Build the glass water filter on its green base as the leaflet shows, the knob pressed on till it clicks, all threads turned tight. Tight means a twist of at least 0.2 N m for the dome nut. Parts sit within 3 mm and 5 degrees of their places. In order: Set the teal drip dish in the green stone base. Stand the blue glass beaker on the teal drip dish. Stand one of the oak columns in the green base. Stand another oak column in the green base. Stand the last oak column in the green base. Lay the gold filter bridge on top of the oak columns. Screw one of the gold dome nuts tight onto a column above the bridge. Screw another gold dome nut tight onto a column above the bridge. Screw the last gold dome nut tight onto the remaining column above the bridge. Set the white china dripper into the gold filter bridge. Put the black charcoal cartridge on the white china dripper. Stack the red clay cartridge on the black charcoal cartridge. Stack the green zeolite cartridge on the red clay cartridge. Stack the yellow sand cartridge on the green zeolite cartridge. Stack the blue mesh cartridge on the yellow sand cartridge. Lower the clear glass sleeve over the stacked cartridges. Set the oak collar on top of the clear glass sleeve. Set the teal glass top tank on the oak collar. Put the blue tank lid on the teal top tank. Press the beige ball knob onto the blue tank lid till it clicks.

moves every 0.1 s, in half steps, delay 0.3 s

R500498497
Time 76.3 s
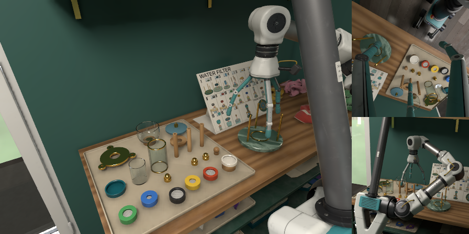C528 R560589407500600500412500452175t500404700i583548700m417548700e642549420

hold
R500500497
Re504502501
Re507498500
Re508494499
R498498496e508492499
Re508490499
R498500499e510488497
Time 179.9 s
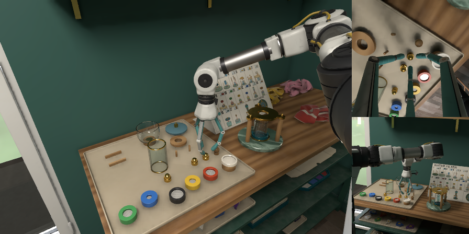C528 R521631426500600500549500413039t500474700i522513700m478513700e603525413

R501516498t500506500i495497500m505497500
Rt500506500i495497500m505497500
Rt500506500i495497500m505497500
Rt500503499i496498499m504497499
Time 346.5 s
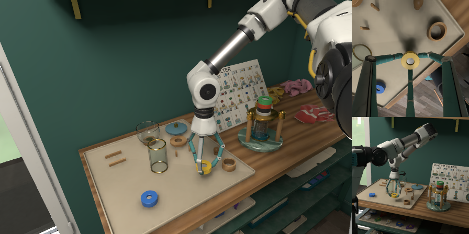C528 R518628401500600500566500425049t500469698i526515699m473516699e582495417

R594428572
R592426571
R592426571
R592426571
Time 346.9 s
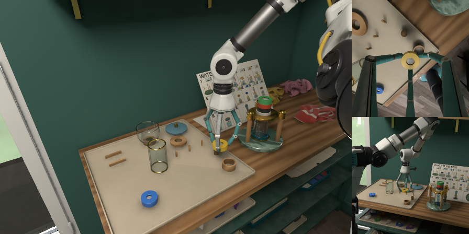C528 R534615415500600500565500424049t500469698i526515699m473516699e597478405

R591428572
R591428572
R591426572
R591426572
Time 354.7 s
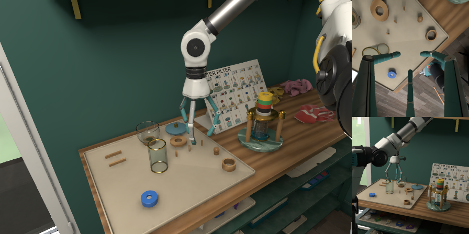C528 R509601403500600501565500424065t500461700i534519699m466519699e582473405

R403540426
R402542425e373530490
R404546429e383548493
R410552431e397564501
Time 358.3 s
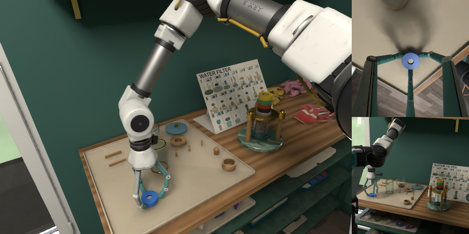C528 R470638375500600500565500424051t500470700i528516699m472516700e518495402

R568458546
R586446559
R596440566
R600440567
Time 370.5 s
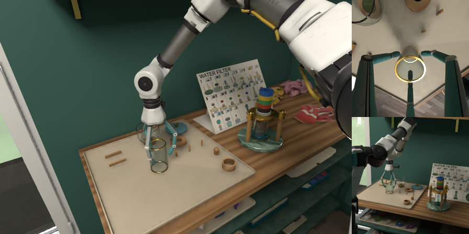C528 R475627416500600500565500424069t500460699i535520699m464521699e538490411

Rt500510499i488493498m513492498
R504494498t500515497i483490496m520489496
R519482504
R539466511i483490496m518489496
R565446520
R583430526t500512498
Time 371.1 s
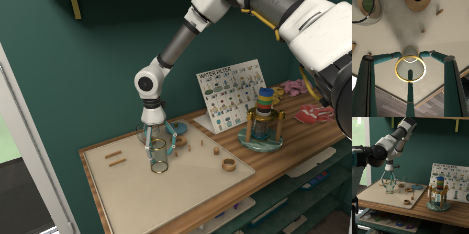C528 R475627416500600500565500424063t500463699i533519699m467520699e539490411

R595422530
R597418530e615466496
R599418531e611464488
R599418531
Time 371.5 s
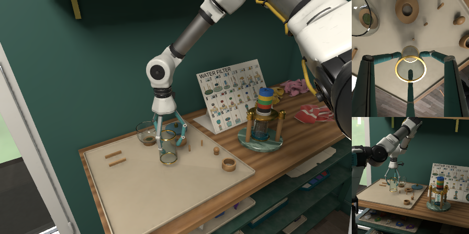C528 R486618420499600500565500424063t500463699i533519699m467520699e551486412

R598418533
R598420533
R598418533
R598418533
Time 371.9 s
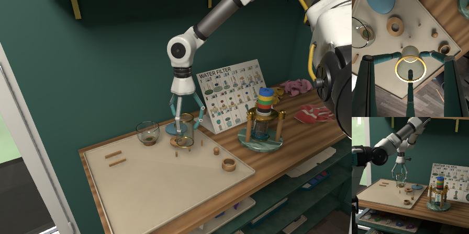C528 R503604426499600500565500424063t500463699i533519699m467520699e572478410

R598418533
R598420533
R598420533
R598418533e579498457
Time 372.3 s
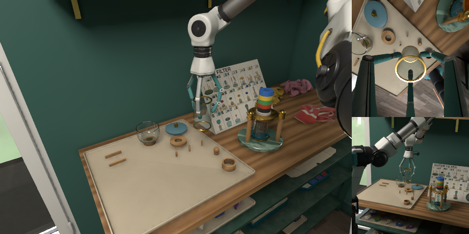C528 R520590433499600500565500424063t500463699i533519699m467520699e590471402

R598418533i482491496e585516463
R599422534e590536472
R604430535e590548479
R609436538e581548481
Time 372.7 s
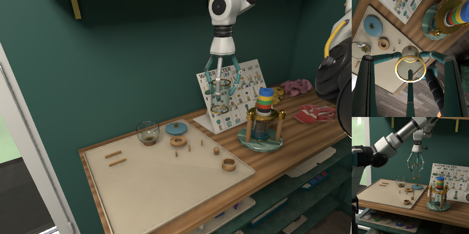C528 R538577439499600500565500424063t500463699i533519699m467520699e605468393

R613446539e573550482
R616456539e562550484
R616468539e552540484
R613480539
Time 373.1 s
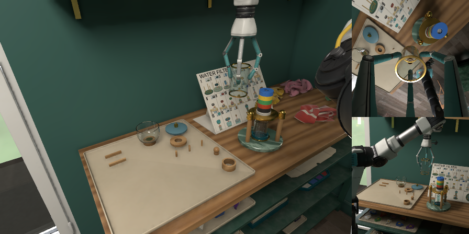C528 R556565446499600500565501424063t500463699i532519699m466520699e621474387

R599498534
R578514526
R546526515
R522528507
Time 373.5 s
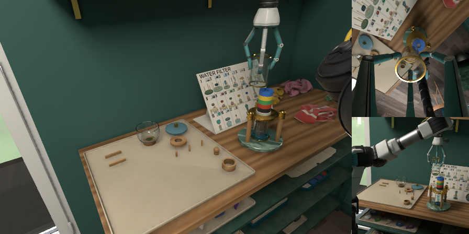C528 R577560453499600500565500424063t500463699i532519699m466520699e632481382

R504520501
hold
R497500498
hold
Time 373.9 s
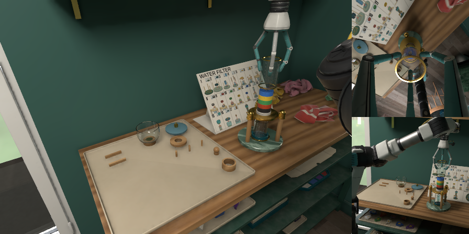C528 R585565456500600500565500424063t500463699i532519699m466520699e636483381

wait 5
R495496496
Ri483490496m519490496
R495496496
hold
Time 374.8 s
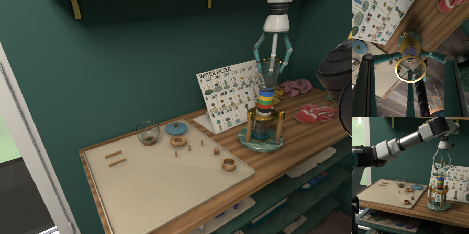C528 R585566456500600500565500424063t500463699i532519699m466520699e636484381

R497496498
hold
R497498498
R498514499
R498536499
R498564499
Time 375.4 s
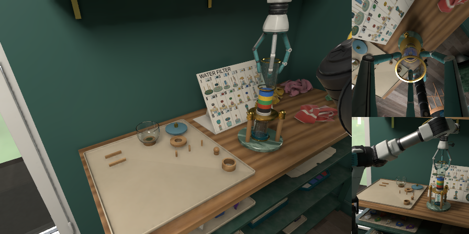C528 R585566456500600500565500424063t500463699i533519699m467520699e635484381

R500584497
R500590497
R498584496
R498568496
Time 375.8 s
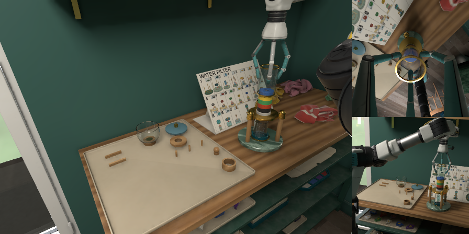C528 R584574456500600500565500424063t500463699i533519699m467520699e636486382

R498550499
R498536499e499528519
R498526496
R498516496i482491496m518489496
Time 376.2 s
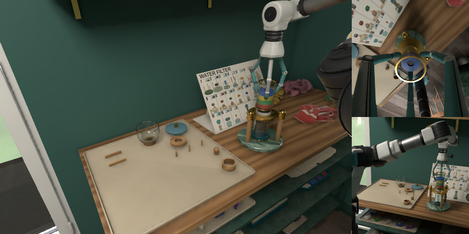C528 R585589456500600500565500424063t500463699i533519699m467520699e636490385

hold
hold
R500500497t500510499i484492497m515490497
Rt500504500i494497499m507496499
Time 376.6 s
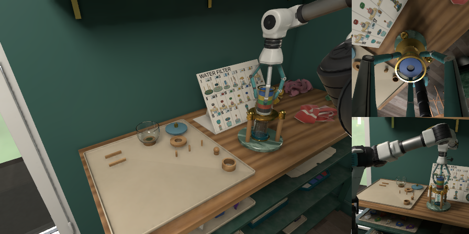C528 R585594456500600500565500424063t500463699i533519699m467520699e636493387

Rt500499500i501500500m500501500
Ri501501500m499501500
Rt500499500i502501500m499501500
R497498498t500498500i502501500m498501500
Rt500495500i504502500m496502500
Rt500493500i505503500m495503500
Rm497502500
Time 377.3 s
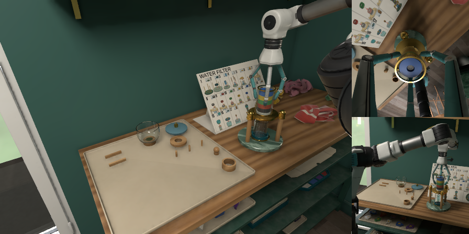C528 R585594456500600500565500424068t500461699i535520699m465521699e636493387

hold
hold
hold
R500472497t500496500i504502500m496502500
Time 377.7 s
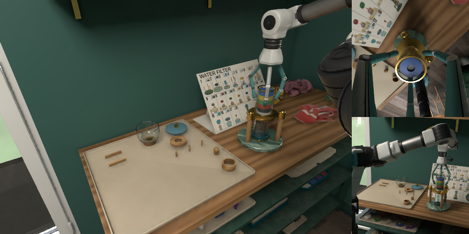C528 R584594456500600500565500424079t500454699i540523699m460524699e636493387

R500444497
R498408499
R492392497
R470400497
R442424497500498500500
R406460495
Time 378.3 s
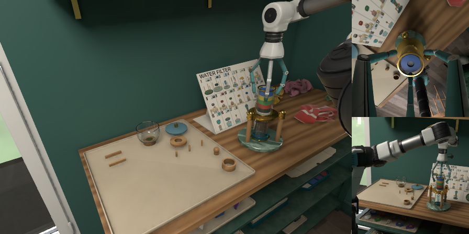C528 R585586456500600500565500424087t500450699i543525699m457525699e636490385

R384490496
R371516496500498500500e436516570
R369532495500496500500e432526574
R375546494e431534576
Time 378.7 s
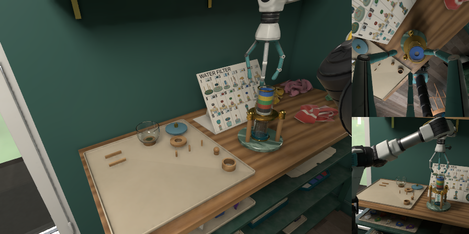C528 R576572456500600500566500425087t500450699i543525699m457526699e632485386

R382558495
R386570495499498502500
R392578495
R395580494502496501500
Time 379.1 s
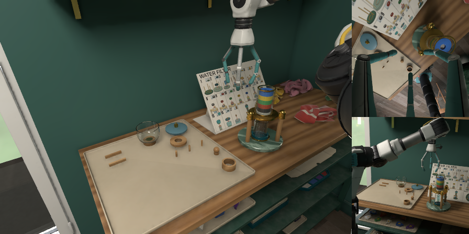C528 R554576456501600500567500426087t500450699i543525699m457525699e621487398

R396582495
R398582494
R398582494502498501500
R398582494
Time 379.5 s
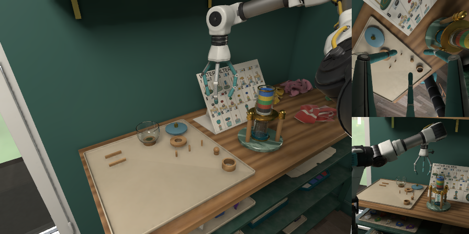C528 R534590456501600499568499427087t500450699i543525699m457525699e608495409

R399582495500498503500
R399582495500498503500
R402582495502496501500
R415580494
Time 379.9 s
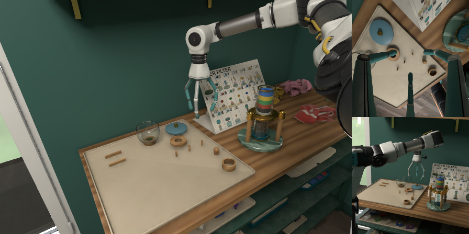C528 R516605455501600500569500428087t500450699i543525699m457526699e595510419

R434574496
R461560496
R482544497
R495524496
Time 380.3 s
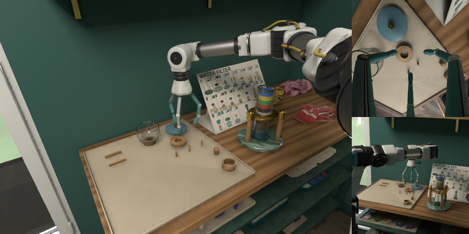C528 R498620455500600499571499429087t500450699i543525699m457526699e582534424

R501510498
hold
hold
hold
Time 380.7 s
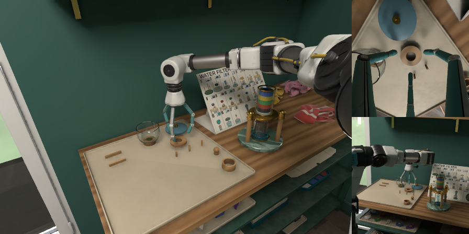C528 R493629455500600500571500429087t500450699i543525699m457526699e576543423

hold
hold
R502496497
R505496496
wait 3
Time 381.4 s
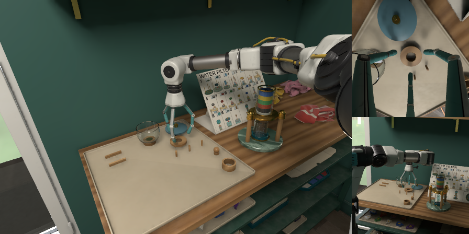C528 R493630455500600500571500429087t500450699i543525699m457526699e576543423

R502518497
R502538497t500503500i497499500m502498500
R502548497t500505500i495498500m504497500
R501540498
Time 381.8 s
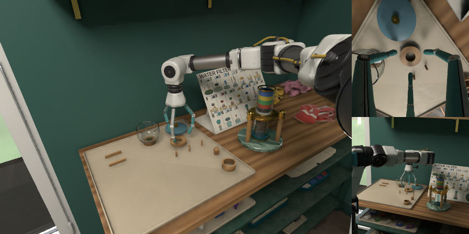C528 R493630455500600500571500429087t500450699i543525699m457526699e577543423

R501524498t500505500i496497500m504498500
Rt500505500i496497500m504498500
Ri496497500m504498500
Rt500505500i496498500m504497500
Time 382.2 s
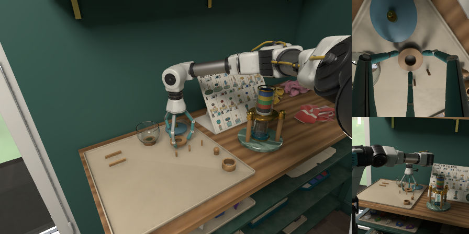C528 R494638455500600500571500429078t500455699i539523699m460523699e576546423

Rt500503500m504498500
Rt500508499i490494498m511494498
Rt500513498i483490497m518490497
R504494498t500514498i481489497m519489497
R517478498m518489497
R537458497
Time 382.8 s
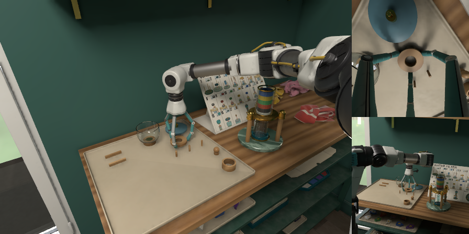C528 R494639455500600500571500429072t500459699i536521699m463522699e576546423

R561430498i482490496
R578412498
R586402499e562368491
R590398497e557364480
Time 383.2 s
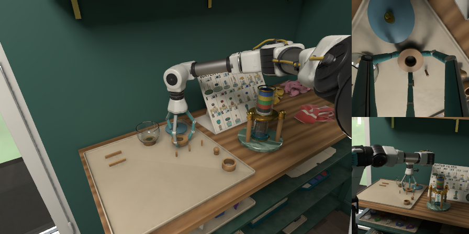C528 R496636455500600500571500429070t500460699i536520699m463521699e578543423

R591398498497500500500
R593398499
R590398499
R590398499
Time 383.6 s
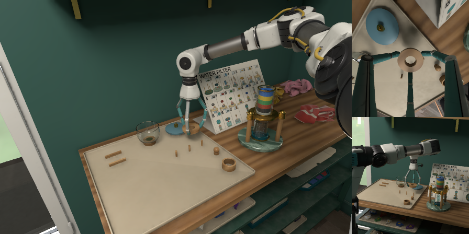C528 R510621455500600501571501429070t500460699i536520699m463521699e589519422

R590398499
R593400499
R593400499
R594402497
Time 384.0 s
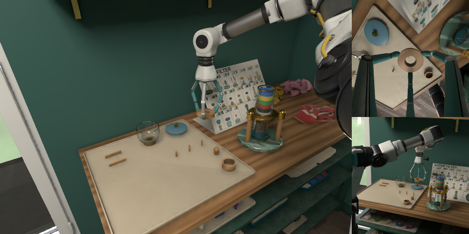C528 R526603455500600500571500430070t500460699i536520699m463521699e600498414

R598408498e562468446
R604416497
R613428499
R620440499
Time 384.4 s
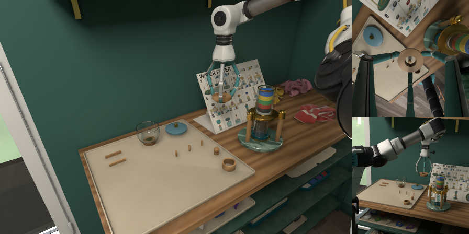C528 R542586456499600500571500430070t500460699i536520699m463521699e611486403

R624456500
R624470500
R610492499
R590512499
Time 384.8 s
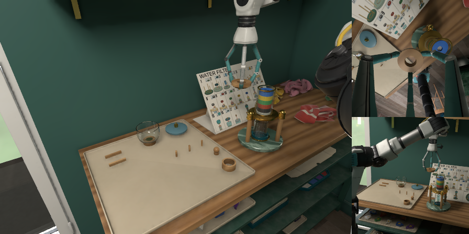C528 R561573456499600500571500430070t500460699i536520699m463521699e623481391

R556528499
R526532499m518491497
R507524498
hold
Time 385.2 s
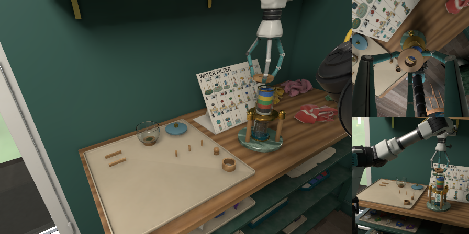C528 R581571456499600500571500429070t500460699i536520699m463521699e632481382

R498500496501500498500
R497498498
hold
hold
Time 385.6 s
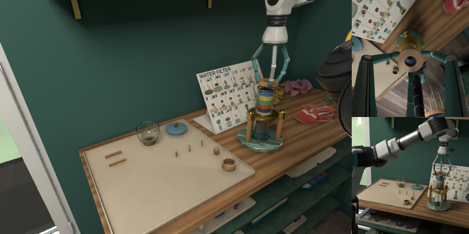C528 R585575456500600500571500429070t500460699i536520699m463522699e634483382

hold
R500496497
hold
hold
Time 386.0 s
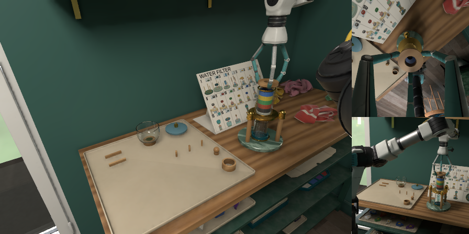C528 R585576456500600500571500429070t500460699i536520699m463522699e634482382

hold
R497498498
R494498498
hold
Ri481491496m518490497
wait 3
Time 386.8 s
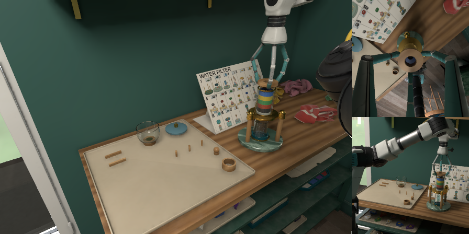C528 R585575456500600500571500430070t500460699i536520699m463522699e634482382

R498500499
R498504499
R498508499
R498510499
R498510496
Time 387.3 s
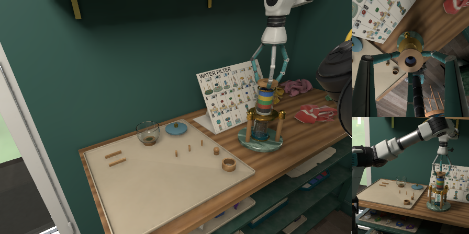C528 R585576456500600500571500429070t500460699i535521699m463522699e634482382

R498510496
R498510496
R500508497
hold
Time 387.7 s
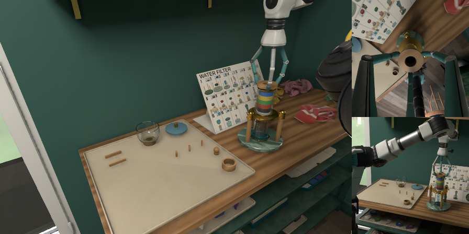C528 R585578456500600500571500430070t500460699i535521699m463522699e634483383

hold
Rt500509499i487492498m515493498
R498500499t500503500i495497500m505498500
Rt500499500i501500500m499500500
Rt500499500i501501500m499501500
Rt500498500i501501500m498501500
Rt500498500i502501500m498501500
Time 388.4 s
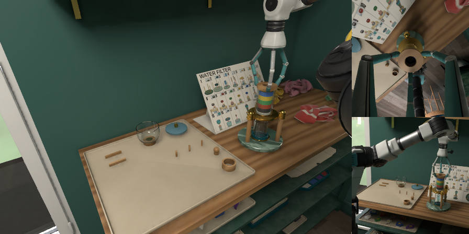C528 R585579456500600500571500429071t500459699i536521700m462522700e634484383

Rt500494500i505503500m495503500
Rt500493500i506503500
Rm498501500
hold
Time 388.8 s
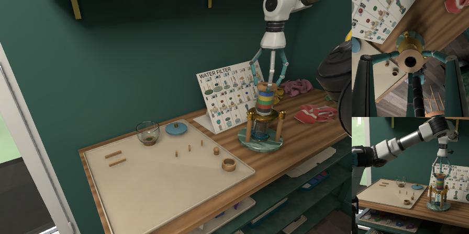C528 R585580456500600500571500429076t500457699i538522700m460523700e634484383

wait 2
R498472499t500494500i505503500m495503500
R492446497t500489500i510505500m491506500
R470434497t500486500i512507500m488507500
R440440498
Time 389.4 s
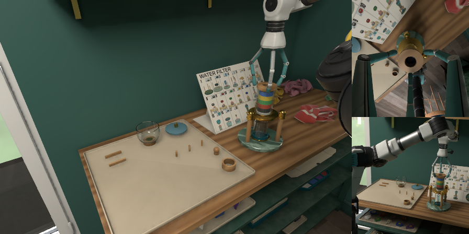C528 R585580456500600500571500429087t500451699i543525700m457525700e634484383

R404464499
R379486502e442504562
R367506501
R366516500
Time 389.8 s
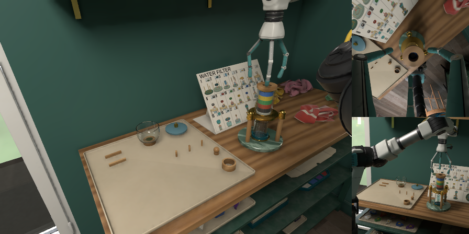C528 R580570456500600500571500429114t500436699i555532700m446532700e631480383

R367524501
R368528500
R370534501
R371540499
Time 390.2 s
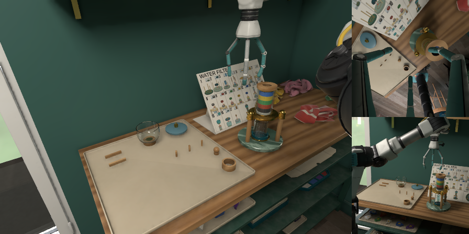C528 R559570457501600500571499430116t500435699i556532700m445532700e620480393

R374542499
R374544499
R374542499
R376542500
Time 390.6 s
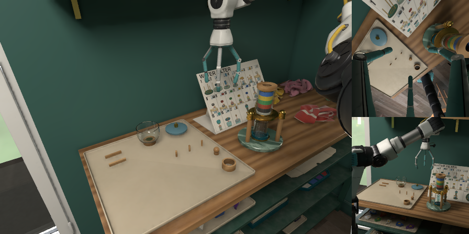C528 R535576458501600500571499430116t500435699i556532700m445532700e606484405

R388538499e414576549
R401534499
R410530501
R413528500e408506509
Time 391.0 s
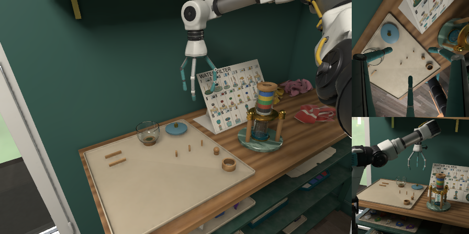C528 R513584458501600500571499430116t500435699i556532700m445532700e589493415

R410530498e395484497
R402532497e378480490
R390536498
R381542499
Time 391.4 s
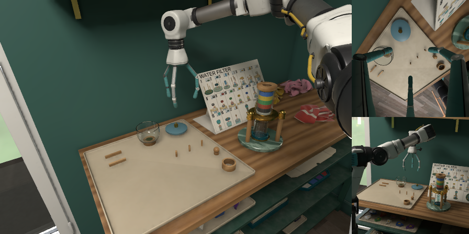C528 R496590459501600500571499429116t500435699i556532700m445532700e574499420

R378550500
R394560499
R421570496
R452570497
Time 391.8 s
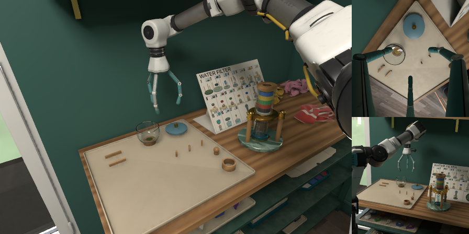C528 R477597459501600500571499430116t500435699i556532700m445532700e552497417

R480558497
R495536496
R502518497
hold
